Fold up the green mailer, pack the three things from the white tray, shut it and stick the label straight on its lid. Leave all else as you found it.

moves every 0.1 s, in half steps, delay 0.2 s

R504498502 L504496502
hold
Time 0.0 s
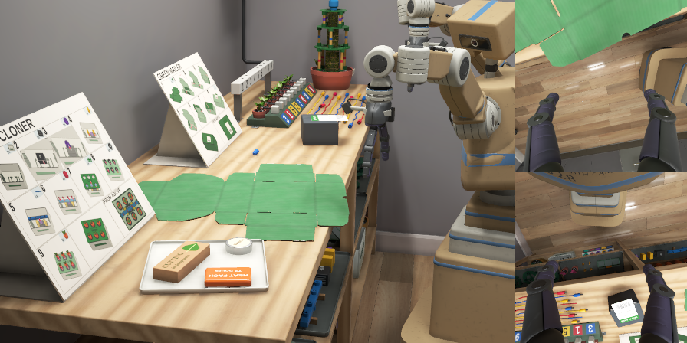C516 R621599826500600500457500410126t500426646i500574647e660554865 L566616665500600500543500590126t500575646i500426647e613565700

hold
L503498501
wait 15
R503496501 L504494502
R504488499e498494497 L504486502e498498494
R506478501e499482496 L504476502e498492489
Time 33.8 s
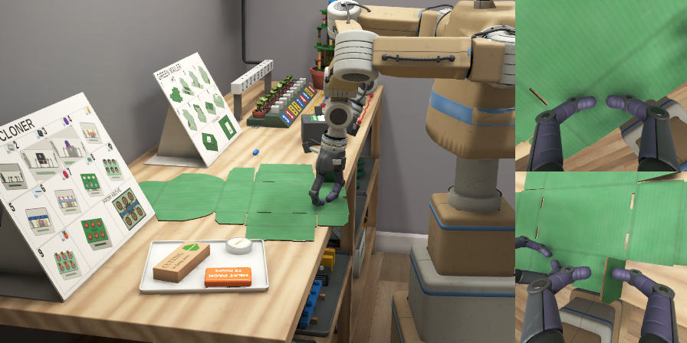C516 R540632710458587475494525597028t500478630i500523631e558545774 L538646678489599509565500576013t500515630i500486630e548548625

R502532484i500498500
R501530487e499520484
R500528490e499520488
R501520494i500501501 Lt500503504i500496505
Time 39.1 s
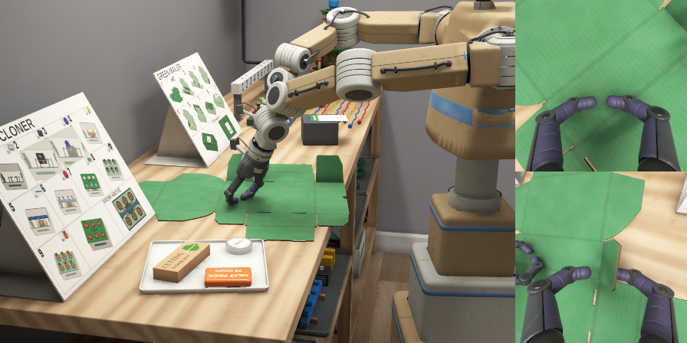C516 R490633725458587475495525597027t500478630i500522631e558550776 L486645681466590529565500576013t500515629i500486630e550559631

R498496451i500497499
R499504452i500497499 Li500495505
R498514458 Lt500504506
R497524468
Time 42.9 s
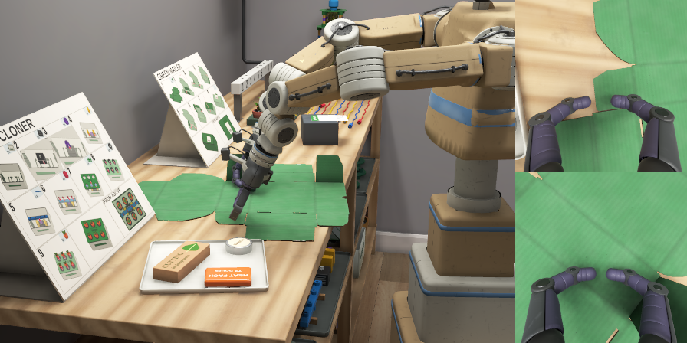C516 R487645705463590476445500583013t500485628i500515629e554556750 L485640646459589517512487598027t500522630i500479631e548552599

Rt500502501i500497500 L501498502
Rt500504500i500494499
Ri500493498 L501496502
L499496503
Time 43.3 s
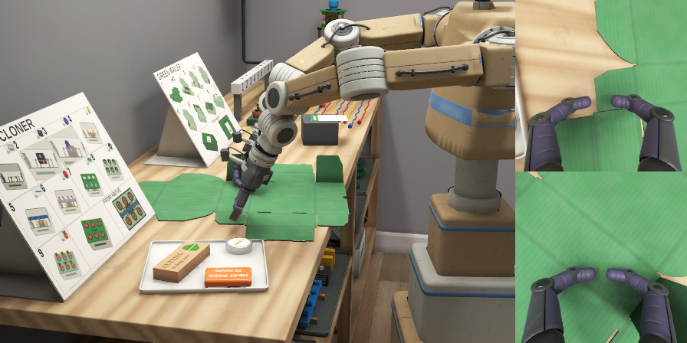C516 R487646704463590476445500583012t500486628i500514628e554556749 L485640646459590516512487598027t500522630i500479631e548552599

Ri500498500
Rt500500503i500501502
Rt500499503i500503503
Rt500498503
Ri500504503 L501500502
R506514508t500497503i500505503 L502510503
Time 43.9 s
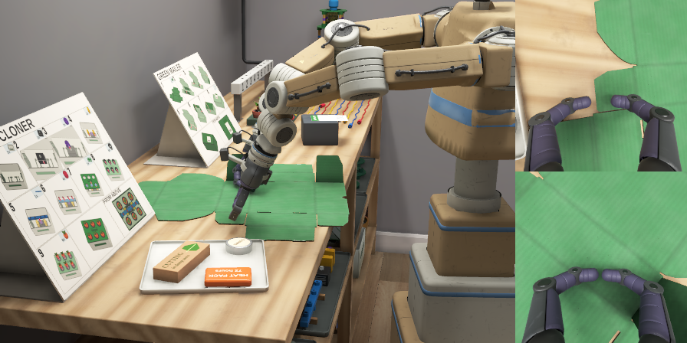C516 R487646704464590476444500583003t500488626i500508627e554557749 L484640646459590516512487598027t500522630i500479631e548552600

R506516508 L503522505
L502522503
Rt500497504i500506504 L501518504
L501510509
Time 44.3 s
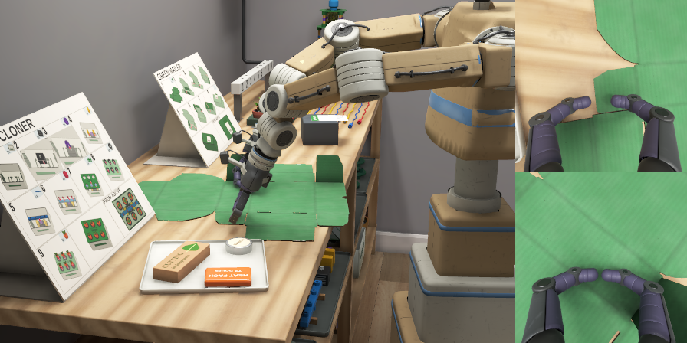C516 R487646704463590476445500583004t500488626i500508626e554557749 L484643646459590516512487598027t500522630i500479631e548554601

L503504512
R505516504 L505500514
R506516501 L505500514
R504516499 L503500512
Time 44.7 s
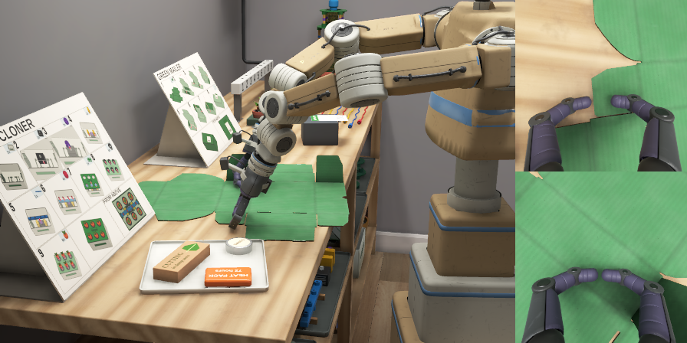C516 R487646704463590476445500583004t500488626i500508626e554557749 L484645647459590516512488599026t500522630i500479630e548556602

L502498511
L503494508
L502490506i500504500
L502484506500500500500i500505499
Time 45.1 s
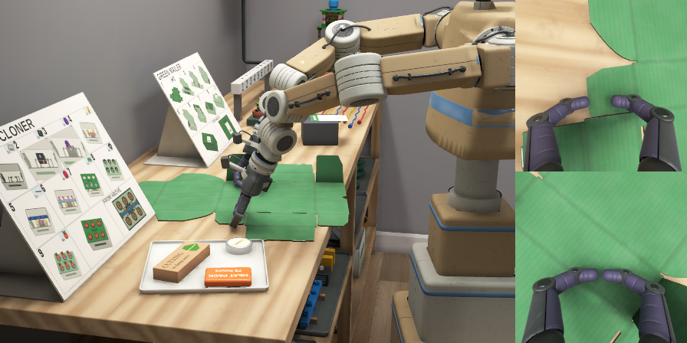C516 R487646704463590476445500583004t500489625i500509626e554557748 L484645649459590516512488599029t500522630i500476631e548556604

L501478509497500499500i500506499
L502474513493498500500i500507498
L501470519489494502500i500508497
L501468523487494502500i500509497
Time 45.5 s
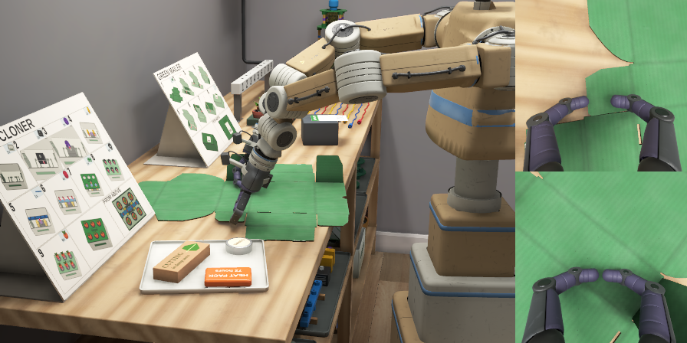C516 R487646704463590476445500583004t500489625i500509626e554557748 L485643650459590515512489599030t500521630i500475632e548555605

L502470528485494503500i500511496
L503474532487494502500
L504476534488494501500i500513495
L504480534i500515494
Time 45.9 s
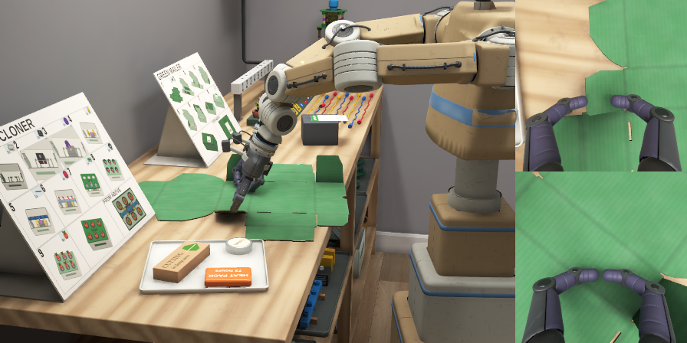C516 R487646704463590476445500583004t500489625i500510626e554557748 L484637652458591504507499600032t500521630i500473633e547551613

R504514502 L505486528i500517494
R504514507 L503490508511506498500i500518494
R506514508 L503496483521510498500i500517494
R506514508 L503512462529514497500i500515495
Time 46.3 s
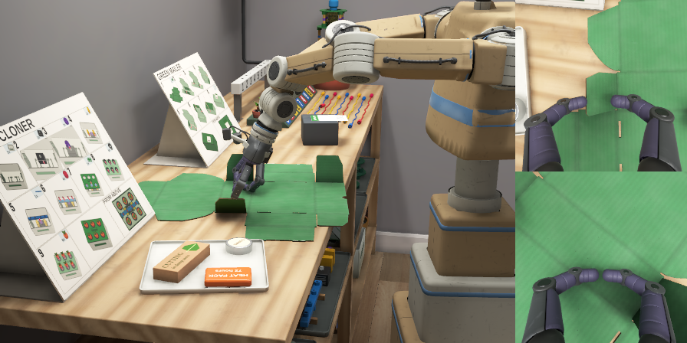C516 R487646704463590476445500583004t500489625i500510626e554557748 L484632656457590497504505600031t500521630i500474631e548548621

L503526452535516498500i500508498
L503542462538516499500i500500501
L504548481533514499500i500491504
L504538495519510499500i500490505
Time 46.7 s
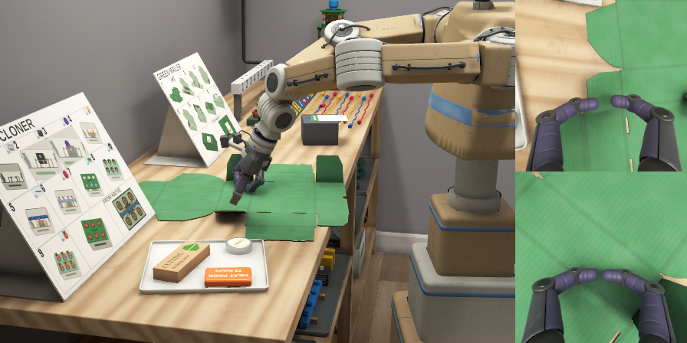C516 R487646704463590476445500583004t500488625i500509626e554557749 L484635649460590519513486598015t500521630i500490626e548550600

L502522506507504500500i500491504
L502510513i500495502
L504502517
L504496517i500499500
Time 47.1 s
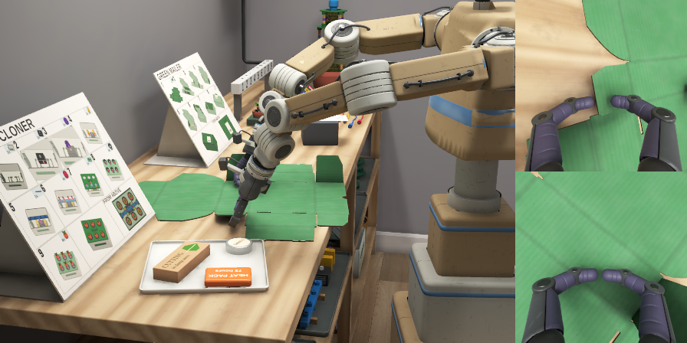C516 R487646704463590476445500583004t500488626i500509626e554557749 L485643648462586535520470593024t500521630i500481630e550558592

L502492518
L502488518496496501500
L501482516491496501500
L503472522491498501500
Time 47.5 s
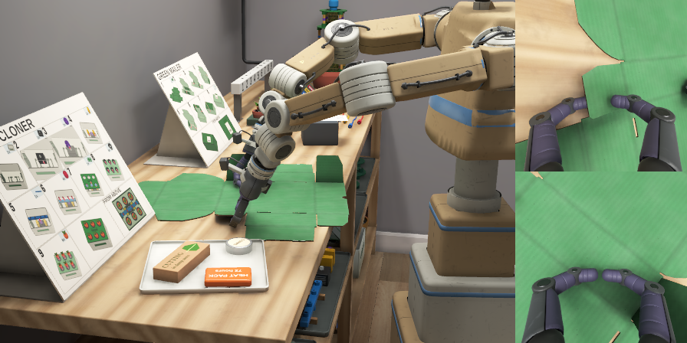C516 R487646704463590476445500583004t500488626i500509626e554557749 L485644651462586535520470593026t500521630i500479631e550558594

L505462528496498501500
L505460533
L505462535
L504468541i500501499
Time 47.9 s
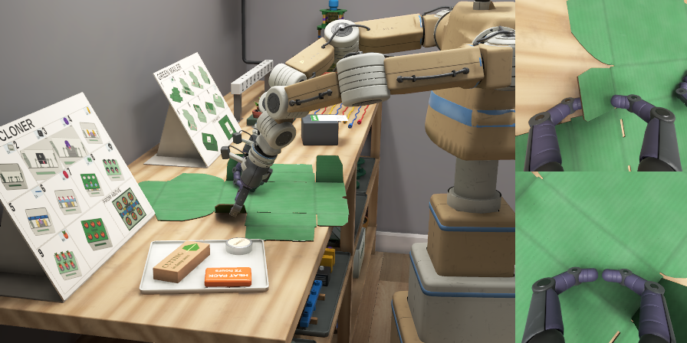C516 R487646704463590476445500583004t500488626i500509626e554557749 L485638655461587530518475595027t500521630i500478631e548554599

L504474545
L505482547i500502499
L505490550i500502499
L507500549
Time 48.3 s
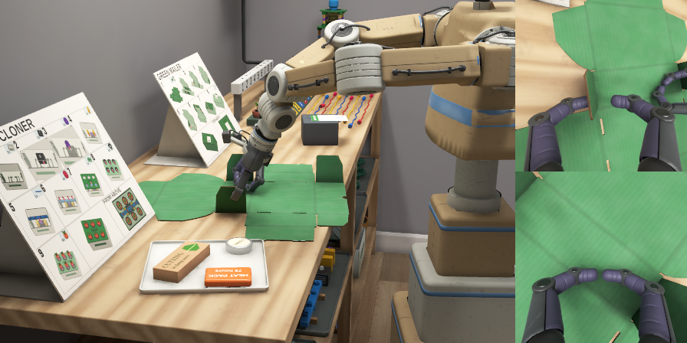C516 R487646704463590476445500583004t500488626i500509626e554557749 L486632664461587530518475595027t500521630i500478631e547551604

L507508546i500503499
L506518537
L504528527
L504532519
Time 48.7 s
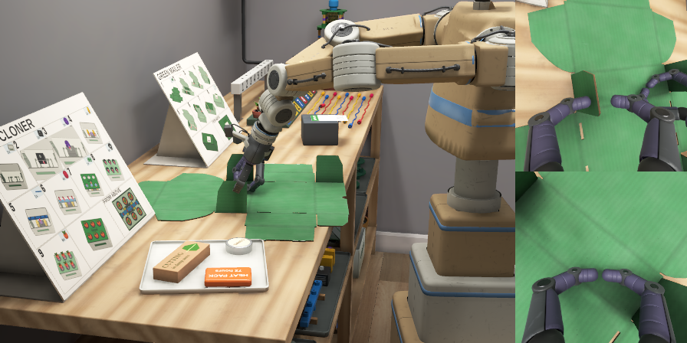C516 R487646704463590476445500583004t500488626i500509626e554557749 L486632674461587530518475595027t500521630i500478631e547552614

L503532515
L503528512
L503524508i500499501
L502514506
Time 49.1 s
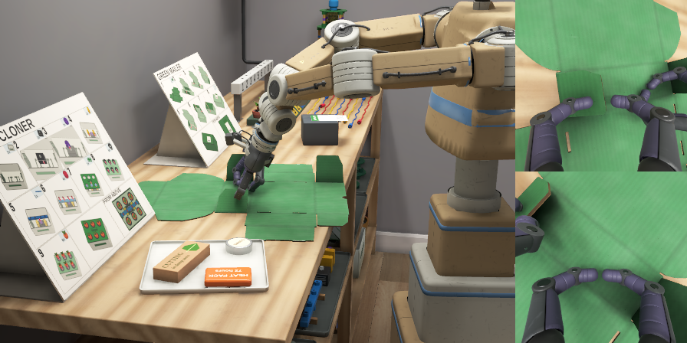C516 R487646704463590476445500583004t500488626i500509626e554557749 L487639679461587530518475595024t500521630i500481630e548557620

L501504502i500498501
L503500501
Li500497501
hold
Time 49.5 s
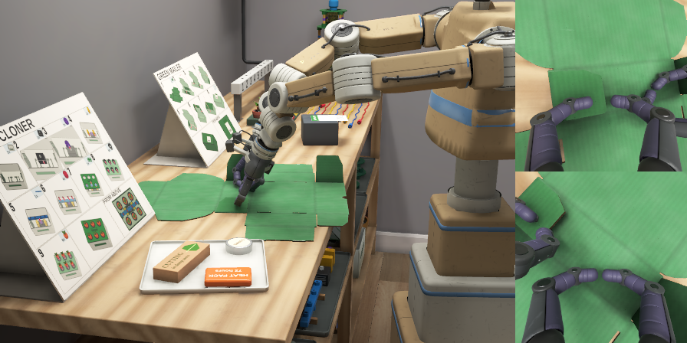C516 R487646704463590476445500583004t500488626i500509626e554557749 L487643680461587530518475595024t500521630i500481630e548559622

L502498499
L502484492i500496502
L502468482
L501460473
L499466467
L497472461
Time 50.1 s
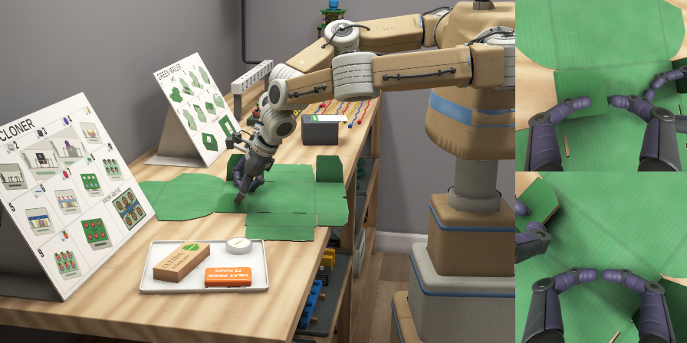C516 R487646704463590476445500583004t500488626i500509626e554557749 L487639678461587530518475595027t500521630i500478631e548557619

L498476458i500501500
L499464460497500499500i500502499
R506512508 L503452462492498498500
R506490508 L522452458488496493500
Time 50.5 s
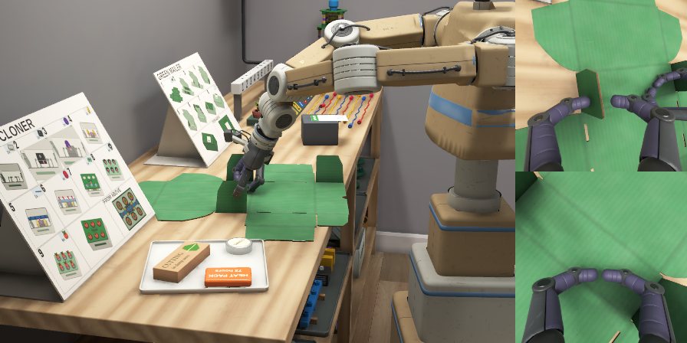C516 R487646704463590476445500583004t500488626i500509626e554557749 L486634669461587530518475595028t500521630i500477631e547552610

R513466508 L544462448488494489500
R545458498504500495500 L564482430489496483500
R586466495507500488500i500502501 L575504415491498480500
R614482490510500483500 L566524405493498478500
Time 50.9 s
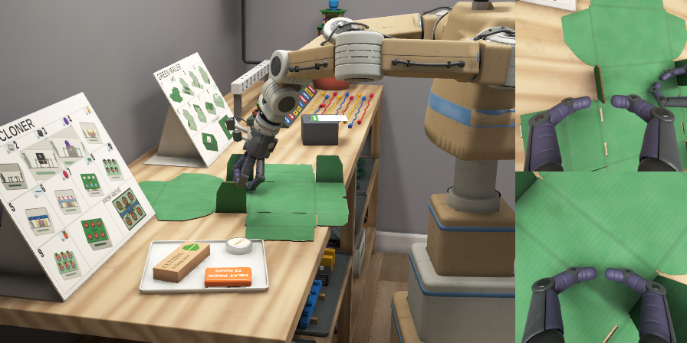C516 R488643705464590476445500583011t500485629i500513630e554554751 L490625659464590523514481597026t500521630i500479630e548544602

R621496490512500482500 L552536399494498477500
R586514495510502486500 L544544398494500477500
R548530499 L542546401494500480500
R519536499501500494500 L531546428497500488500
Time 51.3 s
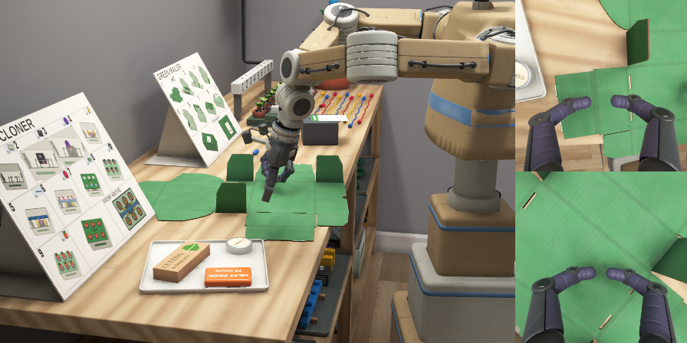C516 R510639703473595482445500583013t500485630i500515631e554546756 L504629639477596518510484598026t500521630i500479630e552543587

R507532500 L520542458498500494500
R504518502 L509524482
Rt500499502
hold
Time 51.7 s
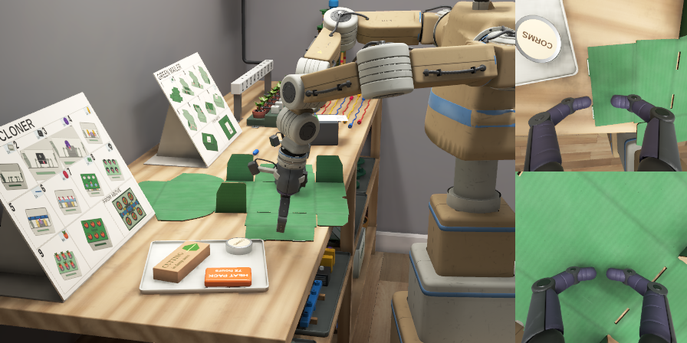C516 R516646703476596485445500584013t500485628i500515629e554549755 L511639623487598516509486599026t500521630i500479630e556548578

Ri500500503
Rt500498503 L501500502
R503514505t500498504 L499508503
R505518504i500500504 L499518503
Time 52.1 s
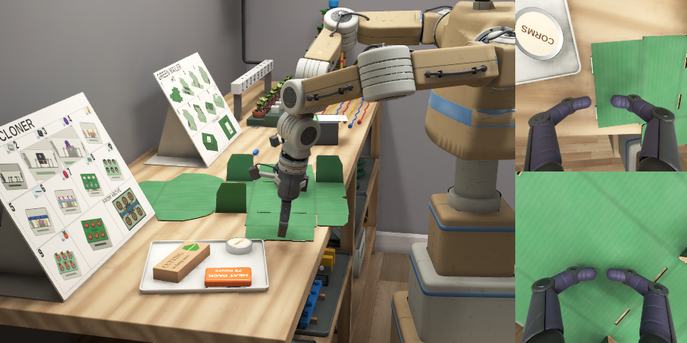C516 R516646703477596485445500584013t500485628i500515629e554549755 L511641622487598515508486599026t500521630i500479630e556549577

L501520504
Ri500501504 L501516504
Rt500497505i500501505 L500510507
L502504511
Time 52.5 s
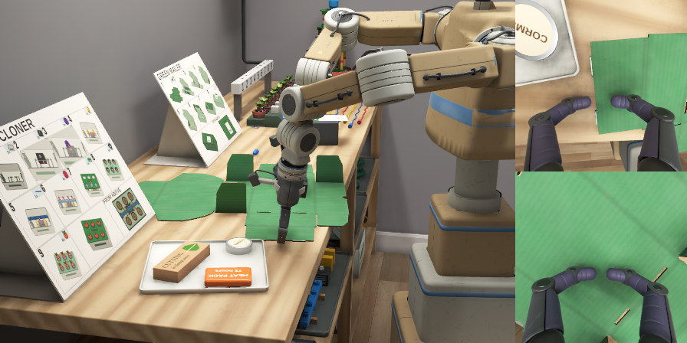C516 R516646703476596484445500584013t500485628i500515629e554549754 L511645622487598515509486599026t500521630i500479630e555551579

R506518501 L503500515
R503520498t500497505 L503498515
L502498511i500500501
R503520498i500501505 L501496509
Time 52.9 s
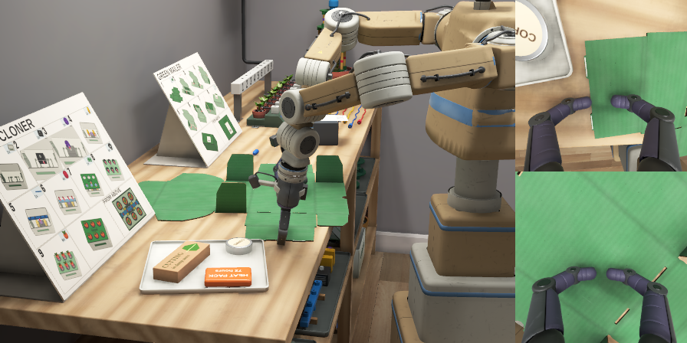C516 R516646703477596485445500584013t500485629i500515629e554549754 L511646624487598515508486599026t500521630i500479630e554552580

Rt500496506 L502494506
Rt500495506 L502490506i500503500
R503520498i500501506 L500482507498500501500i500504500
L501476509496500501500i500505499
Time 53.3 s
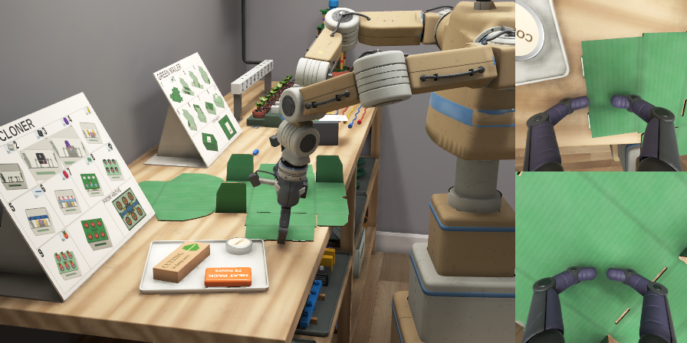C516 R516646702477596485445500584012t500486629i500515630e554549754 L511645625487598515508486599029t500521630i500476632e554552581

Rt500494507 L502472513493500500500i500506498
R503520498i500502506 L502470518488498501500i500508497
L501468523484498501500
Rt500493507 L502470528484498501500i500511496
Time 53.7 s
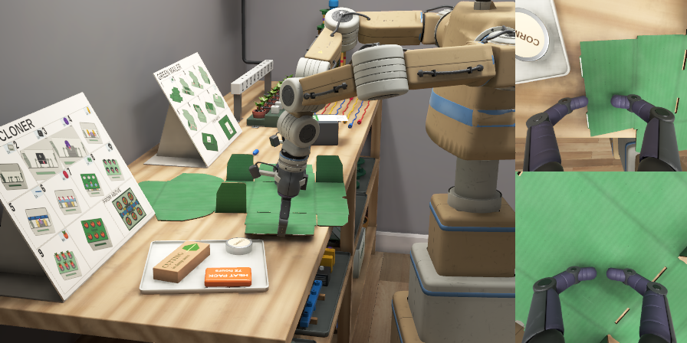C516 R516645703477596485445500584012t500486629i500515630e554549754 L511641626487599510508491599031t500521630i500474633e553549582

Rt500493506 L501472530484498501500i500513495
L503474532487498502500i500514494
Rt500492507 L503480532i500516494
L502484525i500517493
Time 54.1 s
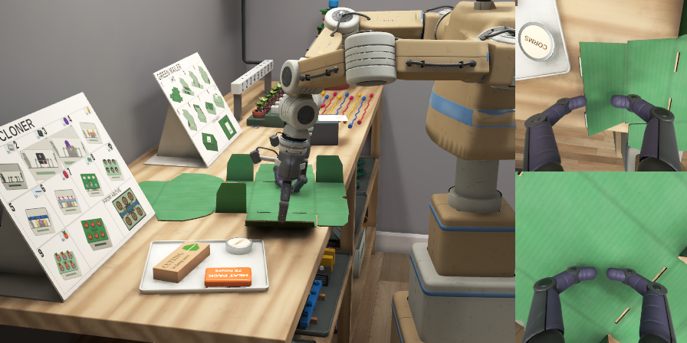C516 R516645703477596485445500584012t500486630i500515630e554549754 L511635630486599497506504600033t500521630i500472633e550545592

R503520501t500492507i500503506 L502486506512502499500i500519493
R503520505t500491507 L500492486521504498500i500519493
L500510461529504497500
L498528448535506498500i500502500
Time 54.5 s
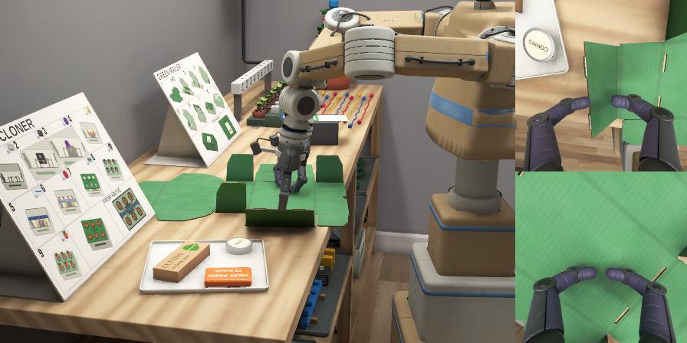C516 R516645703477596484445500584012t500485630i500514630e554549754 L511631631486599500506501600025t500521630i500481629e550542593

Ri500505505 L500544461538506506500i500492504
Ri500506505 L502552482537506511500i500490505e543548428
L502540496523504509500i500492503
Ri500507505 L502524503
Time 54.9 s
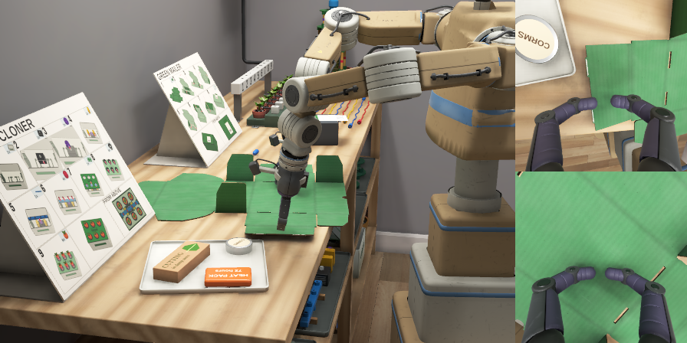C516 R515645703477596484445500584012t500484630i500513631e554549755 L511639623485595526511476596020t500521630i500485628e557549574

Rt500493506 L503512512
Ri500507505 L502502518
Ri500508505 L504496519
L504490519501500502500
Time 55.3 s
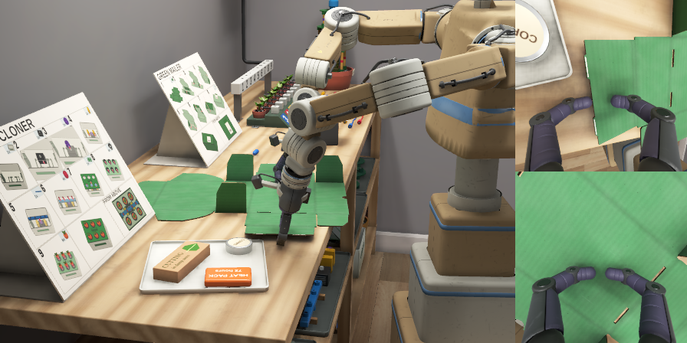C516 R515645703477596484445500584012t500484630i500513630e554549755 L511644625483593532513470594026t500521630i500479630e560554570

L502484518501500504500
Ri500508506 L502478518500500507500
Ri500509506 L503466522
Rt500492506 L503454529
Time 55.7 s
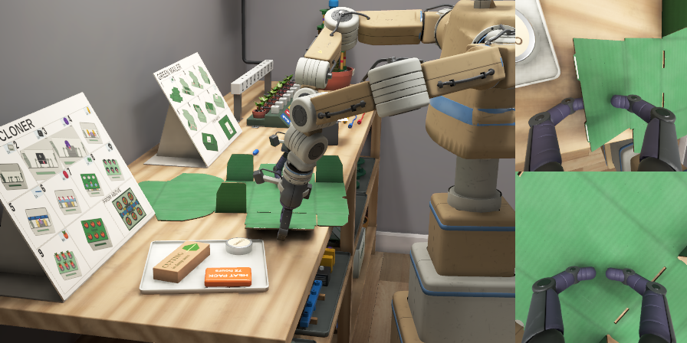C516 R515645703477596484445500584012t500485630i500514630e554549755 L511642628481593533514470594026t500521630i500479630e560554571

L503444539
L505440547498500501500
Ri500510506 L507442553496498501500
L505446557493498500500i500502500
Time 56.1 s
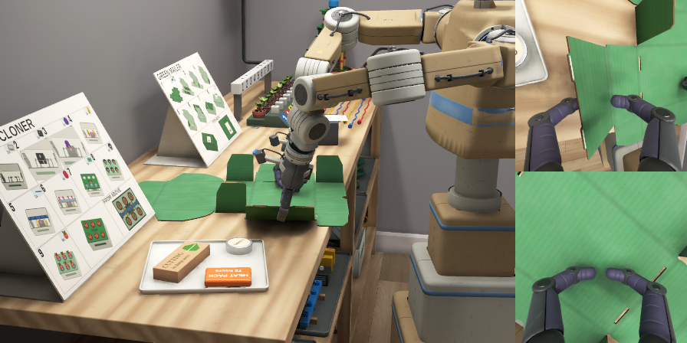C516 R515645703477596484445500584012t500485629i500514630e554549755 L511632635479592533514470594027t500521630i500478631e559549572

R505520504t500492506 L506452566493498500500
L508456579490498500500
L509466588490498500500i500503500
Rt500492506i500511507 L508478594490498500500
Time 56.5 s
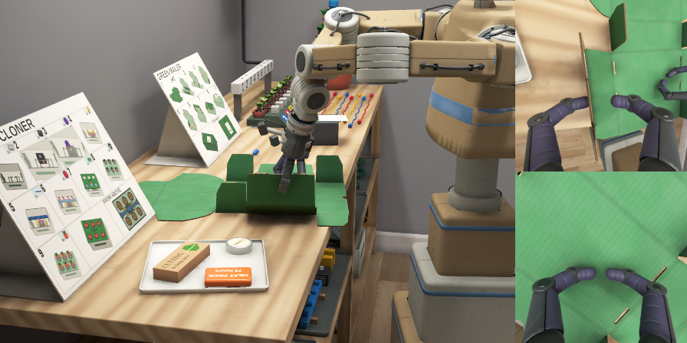C516 R516645703477596484445500584013t500485629i500514630e554549755 L512621648478594528512475596028t500521630i500477631e554542581

L508492596491498501500i500503500
L507500582491498501500
L504482517491498501500
R505516504i500512507 L501456451492498503500
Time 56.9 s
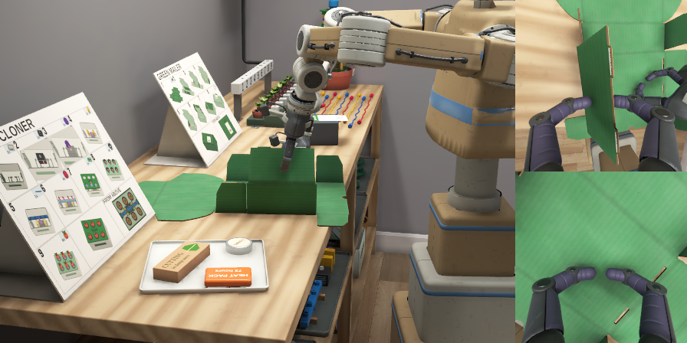C516 R515645703477596484445500584013t500485629i500514630e554549754 L513618667478595520511482598026t500521630i500480631e548538602

R505494504 L515444422501500504500e517460426
R511470502 L536448425504502507500
R539464497504500495500t500495503 L565470436503500508500i500500499
R573470494508500490500t500504497i500496497 L590498451500500507500i500499500e524482443
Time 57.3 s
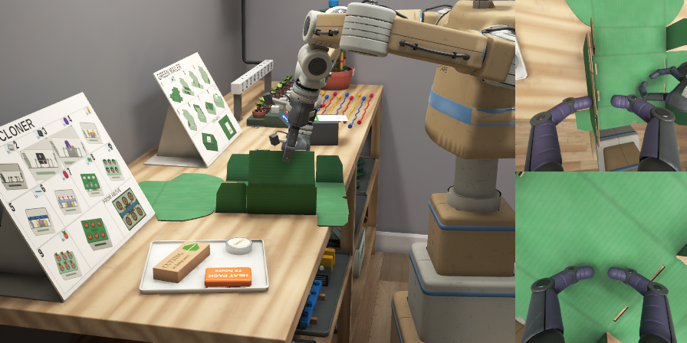C516 R516644703477596485445500584024t500480634i500520634e554548755 L515609657475595518511485598025t500521630i500480631e550532600

R599482493510500486500t500506496i500491495 L603518459497500507500e519482463
R605498494509500484500t500506496i500491495 L599532464497498507500
R570516496507500488500 L576558473497498507500
R533532499 L550586481498500508500
